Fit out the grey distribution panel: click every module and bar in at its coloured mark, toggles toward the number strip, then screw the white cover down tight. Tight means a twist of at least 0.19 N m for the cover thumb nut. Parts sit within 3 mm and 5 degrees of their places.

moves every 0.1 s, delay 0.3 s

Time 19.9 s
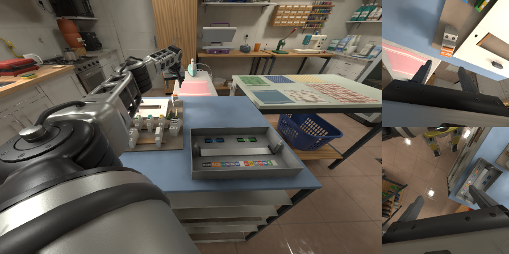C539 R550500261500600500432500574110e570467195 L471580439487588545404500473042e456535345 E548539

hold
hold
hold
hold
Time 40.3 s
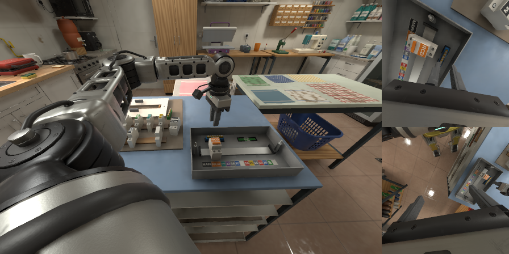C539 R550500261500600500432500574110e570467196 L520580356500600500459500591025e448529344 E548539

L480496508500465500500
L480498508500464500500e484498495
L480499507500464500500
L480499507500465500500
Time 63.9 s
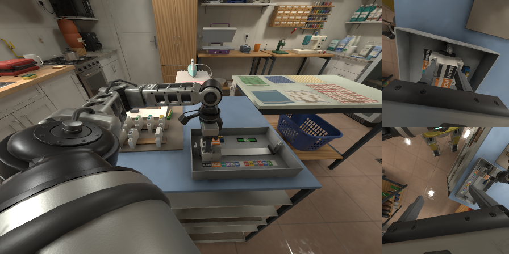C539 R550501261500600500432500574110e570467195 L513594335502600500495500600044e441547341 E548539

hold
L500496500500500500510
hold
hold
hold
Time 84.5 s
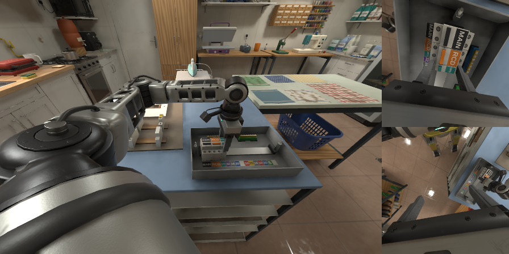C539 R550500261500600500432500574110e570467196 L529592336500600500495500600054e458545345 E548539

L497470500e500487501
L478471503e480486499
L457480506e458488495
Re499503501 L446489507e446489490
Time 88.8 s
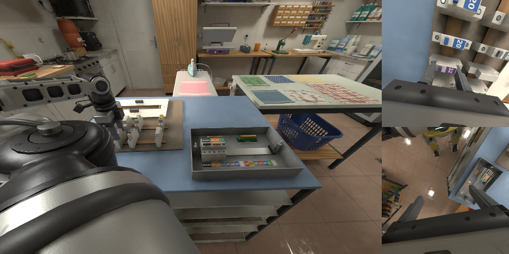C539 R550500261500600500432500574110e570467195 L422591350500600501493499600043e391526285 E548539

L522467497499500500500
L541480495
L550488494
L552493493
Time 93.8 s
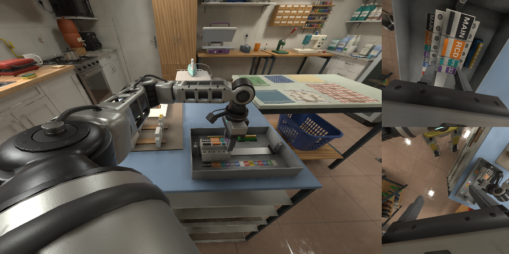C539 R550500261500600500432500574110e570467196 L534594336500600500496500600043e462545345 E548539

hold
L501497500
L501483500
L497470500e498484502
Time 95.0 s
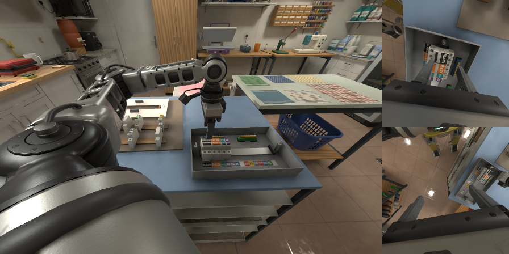C539 R550500261500600500432500574110e570467196 L505579340501600500495500600057e437537341 E548539

L450499508
L450500508500500501500
L449500508
L449501508
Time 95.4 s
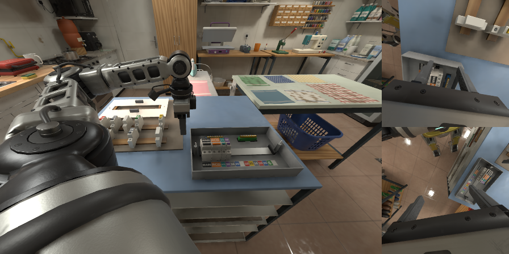C539 R550500261500600500432500574110e570467196 L485578343501600500495500600057e415533328 E548539

L449502508
L449503508e477495462
L450504508e481498464
L451506508e484498466
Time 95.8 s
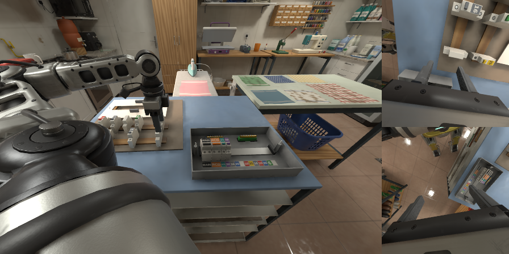C539 R550500261500600500432500574110e570467196 L463578346500600500495500600057e400529310 E548539

L457508507e489497473
L467510506e492499480
L480509504
L491507502
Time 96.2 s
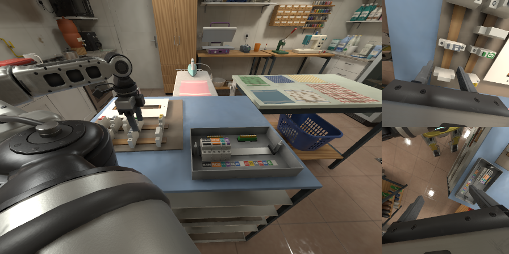C539 R550500261500600500432500574110e570467196 L442581349501600500495500600057e393528296 E548539

L497504500
hold
L500500500
hold
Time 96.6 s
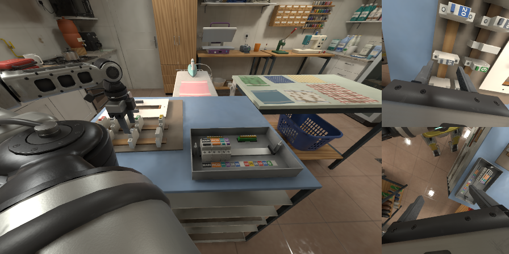C539 R550501261500600500432500574110e570467195 L436584350500600500495500600057e392528293 E548539

hold
L501516501500499500500
L501530501
L500525501500499500500
L500512500
L500504499
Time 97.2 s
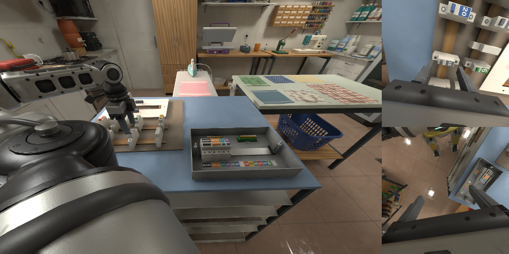C539 R550501261500600500432500574110e570467196 L436589351500600500494500600057e393528294 E548539

hold
L500500500
L500500500500500500477
hold
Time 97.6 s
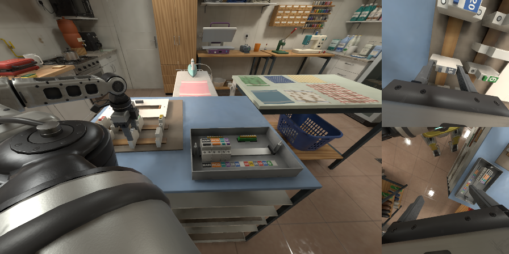C539 R550501261500600500432500574110e570467196 L436594351500600500493500600057e393528294 E548539

hold
hold
hold
hold
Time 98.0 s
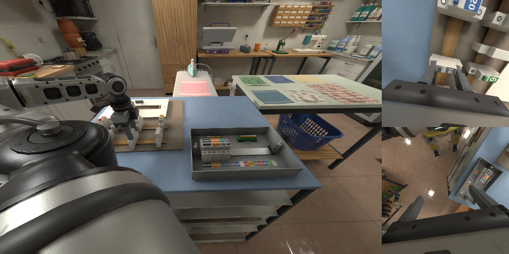C539 R550501261500600500432500574110e570467195 L436594351500600500493500600043e393528294 E548539

L500480501
L500459501e499501497
L500452499e500501499
L504455499e501499503
L522466497e505499515
L542479494e510500527
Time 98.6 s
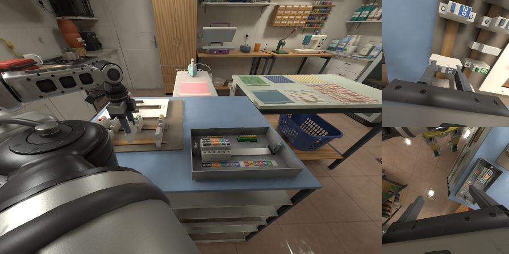C539 R550501261500600500432500574110e570467196 L436580351500600500493500600043e392528293 E548539

L552488492e515502535
L553493492e519504538
L553495492e523506540
L553496492
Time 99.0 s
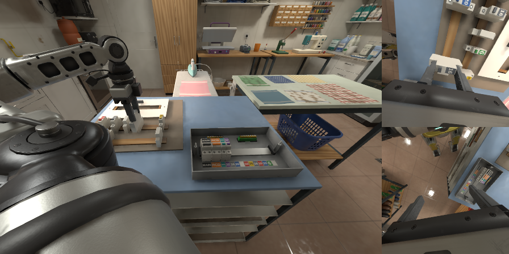C539 R550501261500600500432500574110e570467196 L451569348499600500493500600043e397528304 E548539

L554497493500501500500
L554499492
L553500492
L553500492
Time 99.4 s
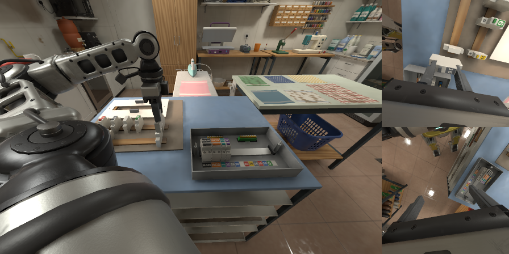C539 R550501261500600500432500574110e570467195 L475567345499600500494500600043e410531323 E548539

L553501492
L553501492
L553502492e553505519
L554504492500501499500e550496514
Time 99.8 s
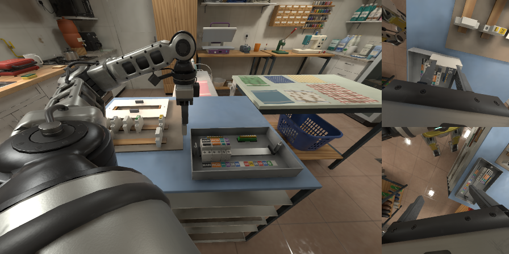C539 R550501261500600500432500574110e570467195 L499568342499600500494500600043e431536339 E548539

L553506492e547489510
L551508493e546492506
L545511494
L536513494
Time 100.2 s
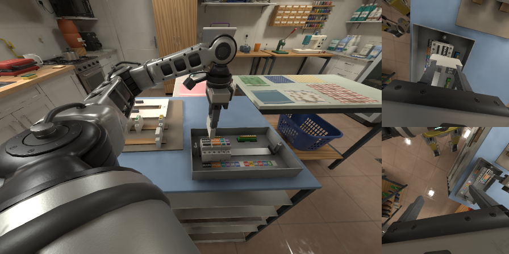C539 R550501261500600500432500574110e570467195 L523569339499600500495500600043e454535345 E548539

L521512497
L509509499
hold
L500501500
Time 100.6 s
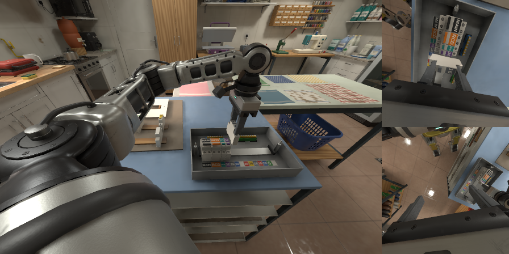C539 R550501261500600500432500574110e570467196 L538574336500600500495500600043e469536346 E548539

L500500500
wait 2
L499519499
L499537499500501500500
L498537500
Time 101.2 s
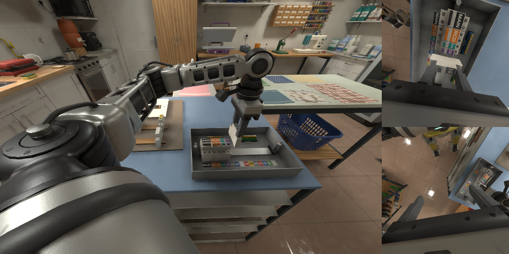C539 R550501261500600500432500574110e570467195 L539576336500600500495500600043e469537346 E548539

L498528500
L499519500
L500512500
L500510500
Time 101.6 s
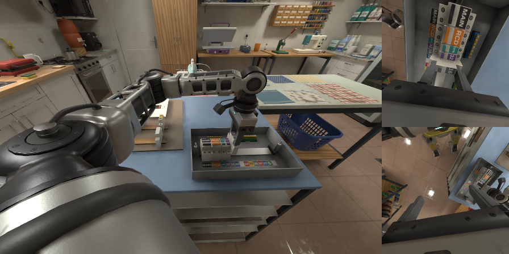C539 R550501261500600500432500574110e570467195 L538589336500600500496500600043e467543345 E548539

L500511500
L500514500
L500518500500500500500
L500518500
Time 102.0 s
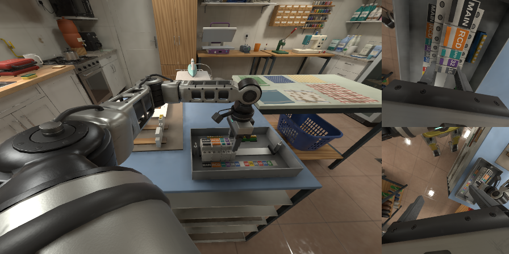C539 R550501261500600500432500574110e570467196 L539594336500600500496500600043e467545345 E548539

L500517500
L500508500
L500500500
L500498500
L500497500
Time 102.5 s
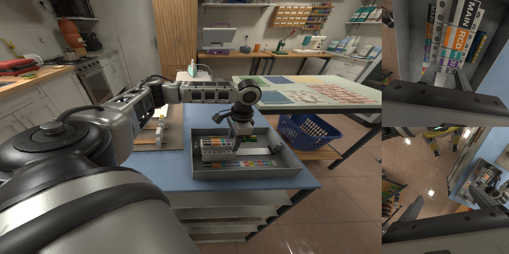C539 R550501261500600500432500574110e571468196 L539594337500600500496500600043e467545346 E548539

hold
hold
L500498500500500500511
hold
hold
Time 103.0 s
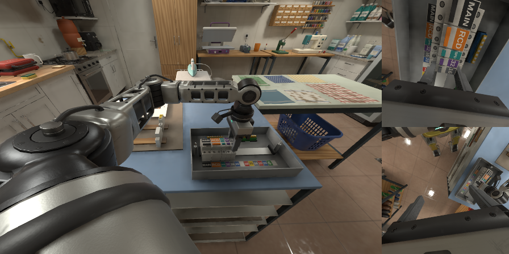C539 R550500261500600500432500574110e570467195 L538594336500600500496500600043e467545345 E548539

L500500500
L500498500
L500483500e502490501
L497469500
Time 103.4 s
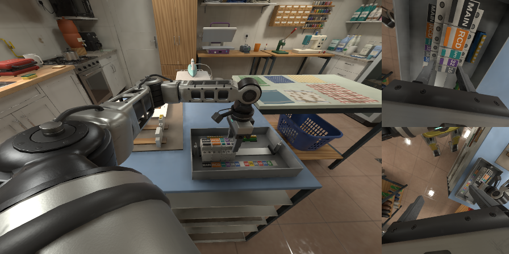C539 R550501261500600500432500574110e570467195 L538594336500600500495500600054e467545345 E548539

L478472502
L457482504
L447488506
L446492506
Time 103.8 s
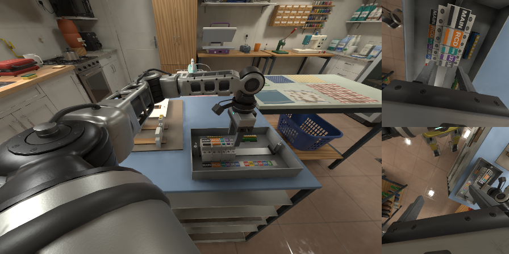C539 R550501261500600500432500574110e570467196 L534584337500600500496500600054e463540346 E548539

L446495506
L446496506500499501503
L445497505
L446498505
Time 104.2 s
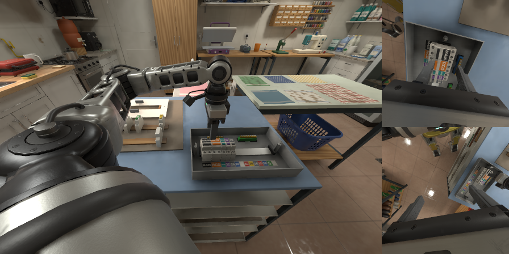C539 R550501261500600500432500574110e570467196 L511580339501600500495500600054e439538342 E548539

L446498506
L446498506
L446499506e459492459
L445500506e463493455
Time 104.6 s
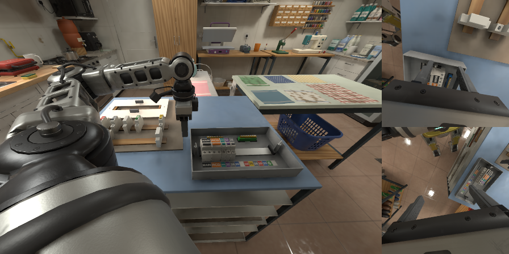C539 R550501261500600500432500574110e570467196 L486578341500600501495500600057e416533329 E548539

L446500506e467496454
L446500506
L446501506
L445502506500499501500
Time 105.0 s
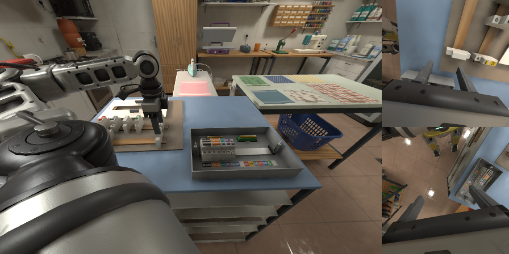C539 R550500261500600500432500574110e570467196 L462578344500600500495500600057e399530309 E548539

L446502506
L446503506e491501468
L446505505e494502473
L447506506e496503479
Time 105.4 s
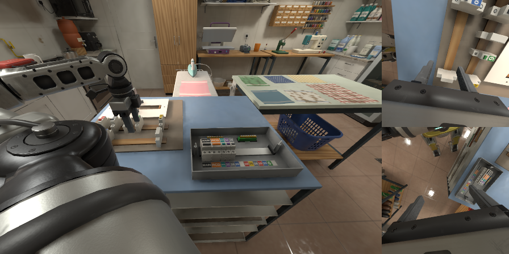C539 R550501261500600500432500574110e570467196 L438579346500600500494500600057e392528291 E548539

L453507505
L461509504
L475508503
L489507502
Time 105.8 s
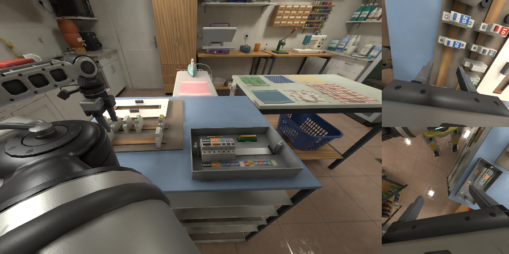C539 R550500261500600500432500574110e570467196 L415581348500600500494500600057e390530280 E548539

L496504501
hold
hold
hold
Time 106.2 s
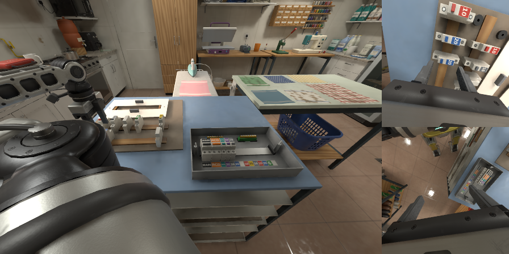C539 R550500261500600500432500574110e570467196 L408584349500600500494500600057e389530279 E548539

hold
L501516500
L501530501500499500500
L501525501
L500512501
L500504500
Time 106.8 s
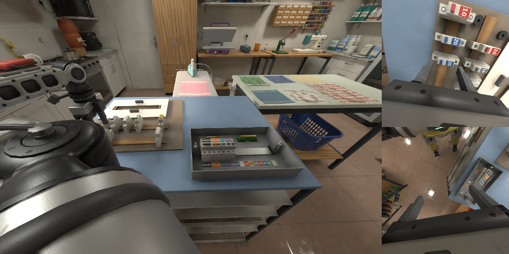C539 R550500261500600500432500574110e570467196 L408589349500600500493500600057e389531279 E548539

hold
hold
L500500500500500500477
hold
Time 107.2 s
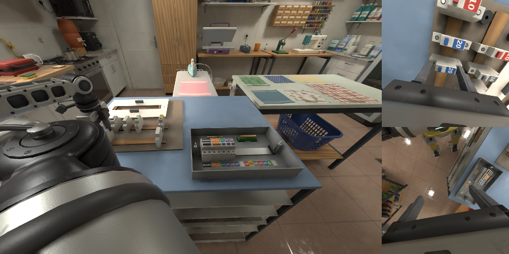C539 R550500261500600500432500574110e570467196 L408594349500600500493500600057e389531280 E548539

hold
hold
hold
hold
